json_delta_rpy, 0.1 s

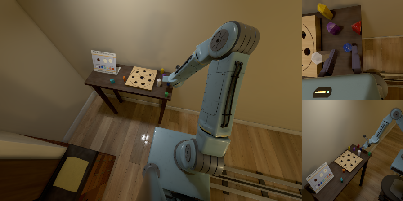R 575 161 82, 66 9 -75, 13 -99 0, 39. Camera 4 200 699, 48 11 -87, 23 -97 0

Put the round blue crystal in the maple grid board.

{"arm": {"position": {"x": 1.0, "y": 0.7, "z": -4.0}}}
